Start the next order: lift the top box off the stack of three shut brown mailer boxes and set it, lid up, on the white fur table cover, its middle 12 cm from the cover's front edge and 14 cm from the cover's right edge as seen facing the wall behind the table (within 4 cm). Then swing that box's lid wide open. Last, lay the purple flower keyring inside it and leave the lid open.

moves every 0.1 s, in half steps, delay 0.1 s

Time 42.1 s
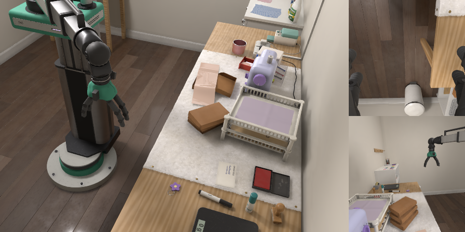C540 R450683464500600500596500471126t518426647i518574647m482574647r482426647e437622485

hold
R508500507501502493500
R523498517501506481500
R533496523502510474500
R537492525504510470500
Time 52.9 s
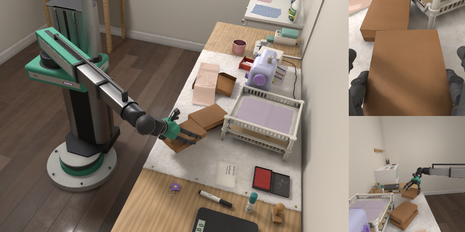C540 R524729495563557553564500423126t518426647i518574647m482562650r482438650e469694482

R495502491
hold
hold
R500504500
R500518500e502516499
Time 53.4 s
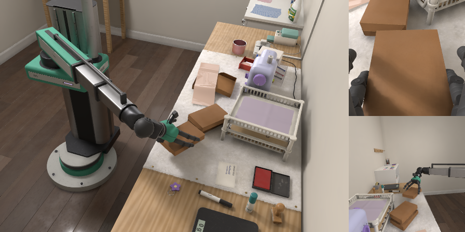C540 R523729494563558553564500423126t518426647i518574647m482562650r482438650e469694480

R500534500e502534499
R501548502e503542501
R500552500e504544500
R500550500e504544498
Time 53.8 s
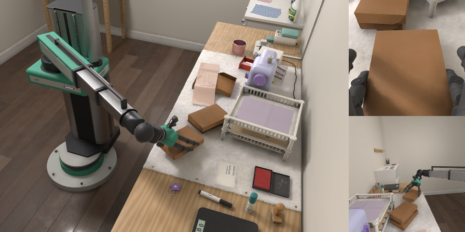C540 R523737494562558552564500423126t518426647i518574647m482562650r482438650e469700481

R500540500e501544497
R500524500e501528497
hold
R500500500
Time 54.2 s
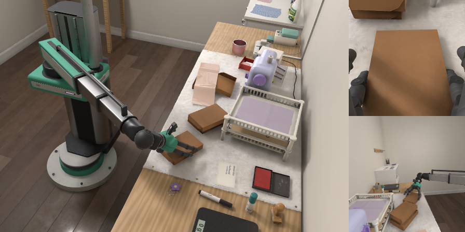C540 R523744494563557553564500423126t518426647i518574647m482562650r482438650e469709480

hold
hold
R500500500500498500500
Rm500497501r500503501
Rm500503499r500497499
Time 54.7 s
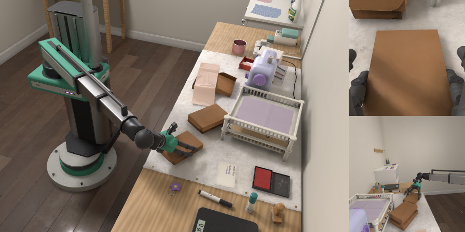C540 R523744494562558553565500424126t518426647i518574647m482562650r482438650e469708480

Rm500509498r500491498
Rm500511497r500489497
Rm500509497r500491497
hold
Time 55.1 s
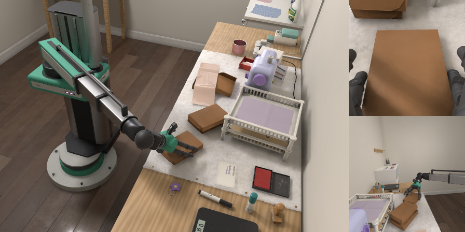C540 R523744494562558553565500424126t518426647i518574647m482571648r482429648e469708480

hold
hold
R490498494498514496500
R480496488496528493500
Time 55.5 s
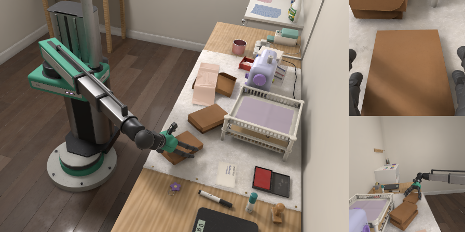C540 R523744494563558552564500423126t518426647i518574647m482574647r482426647e467708481

R474494487493532492500
R476496486493532492500
R476494486493532492500
R477494487494530494500
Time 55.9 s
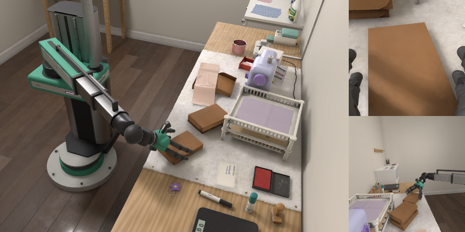C540 R519743490575556536547494412126t518426647i518574647m482574647r482426647e457708488

R487498493496520497500
R496500497
hold
hold
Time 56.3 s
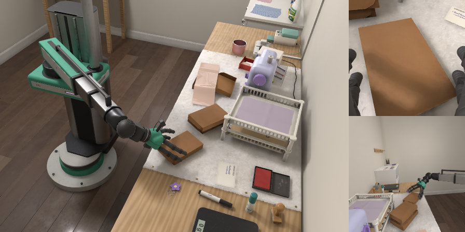C540 R516742488581555522533490406126t518426647i518574647m482574647r482426647e451708494

Rm500502499r500498499
Rm500496502r500503501
Rm500494502r500506502
hold
Rm500494502r500506502
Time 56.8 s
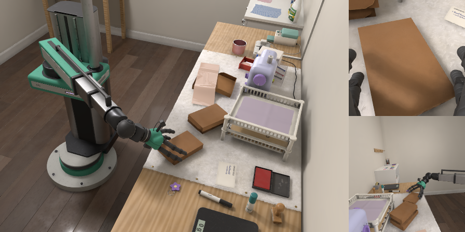C540 R516742488581555522533490406126t518426647i518574647m482570648r482429648e451708494

Rm500494502r500506502
Rm500494502r500506502
Rm500495501r500505501
Rm500494502r500506502
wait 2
R500498500506500499500m500495501
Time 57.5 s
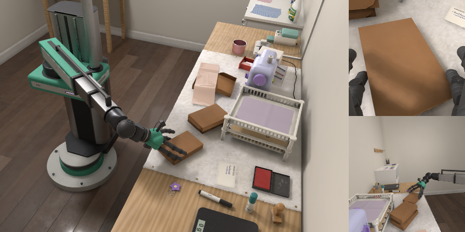C540 R516742488581555522533490406126t518426647i518574647m482565650r482434650e451708494

R501494497512500500500
R502492495519500501500
R502488495525500500500
R502486492530500502500
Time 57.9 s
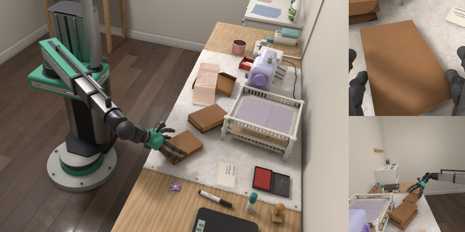C540 R516741488580552528533500406126t518426647i518574647m482565650r482435650e452708489

R503484489534502504500
R505484488535502506500
R506484490535504506500
R505486488534504509500
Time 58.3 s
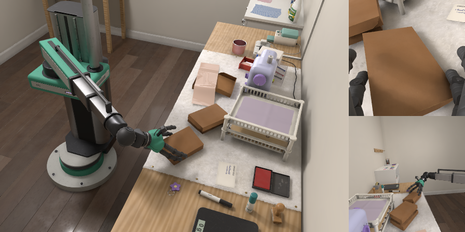C540 R517737486579546539531525408126t518426647i518574647m482565650r482435650e454708481

R507486487533506510500
R508488486533506510500
R507488487532506512500
R508490486532506512500
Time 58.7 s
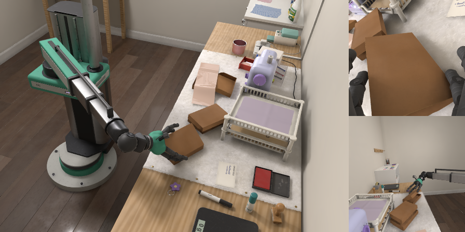C540 R518734483578542547524549416126t518426647i518574647m482565650r482435650e456708474

R510490485532508512500
R510492485531508515500
R510494485531506515500
R512494484529506516500
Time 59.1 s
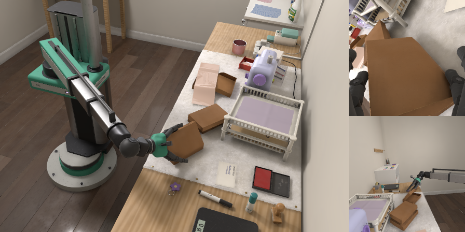C540 R520732481577539551515567427126t518426647i518574647m482565650r482435650e459708469

R512496484530506518500
R510496485528506519500m500498500
R511498487526504518500m500499500
R511500487523502517500
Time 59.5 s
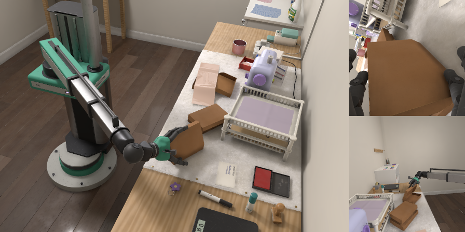C540 R523731477573537557501584445126t518426647i518574647m482562650r482435650e464708462

R511500487521500518500
R510502490518498515500
R508502493514496513500
R504502495509498509500
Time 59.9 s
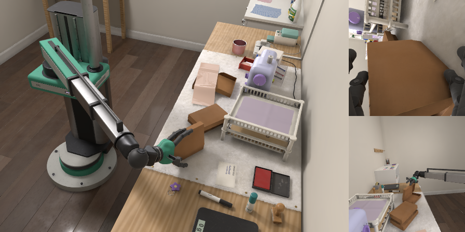C540 R525731475569537562491590457126t518426647i518574647m482563650r482435650e468708457

hold
R500500500500500500500
Rm500497501
Rm500498501r500501501
Rm500505499r500494498
Rm500506498r500494498
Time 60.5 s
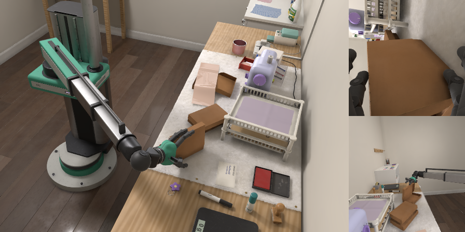C540 R525731474567537565488591461126t518426647i518574647m482563650r482433650e469708455

Rm500506498r500494498
Rm500506498r500494498
Rm500506498r500494498
Rm500506498r500494497
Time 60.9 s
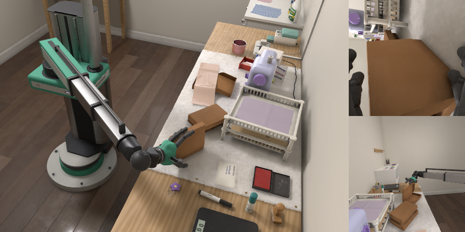C540 R525731474567537565488591460126t518426647i518574647m482570648r482426647e469708455

Rm500506498
Rm500506497r500496498
Rm500506497r500495497
Rm500506497r500495497
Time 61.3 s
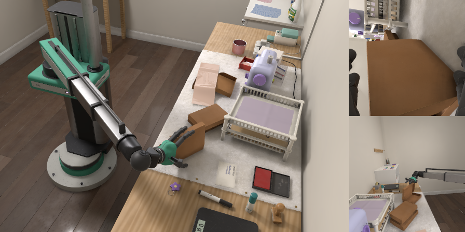C540 R525731474567537565488591460126t518426647i518574647m482577645r482421645e469708455

Rm500505498r500496498
Rm500504498r500496498
Rm500493503r500508504
R499498498497498495500m500491504
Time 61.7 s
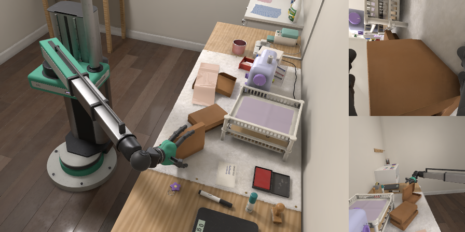C540 R525731474567537565488591460126t518426647i518574647m482580644r482417643e469708455

R497494495494498489500m500493503
R493492492491502484500
R490490494487506480500
R488490500481508478500
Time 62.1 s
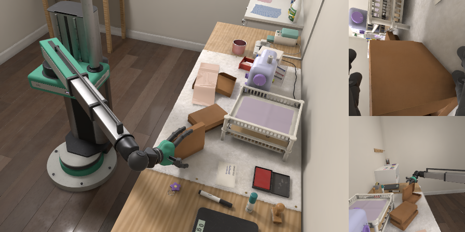C540 R524729473572534561498589454126t518426647i518574647m482573647r482425647e466708456

R488492502480510479500
R485496506478512480500
R483498507474512482500
R485502506473512485500
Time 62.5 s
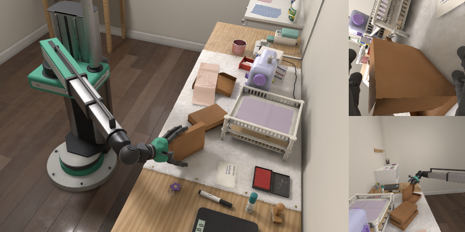C540 R521728474580532551505581441126t518426647i518574647m482573647r482425647e459708462

R488504502473512488500
R493502499473512488500
R497500495475510488500
R503496489477510487500
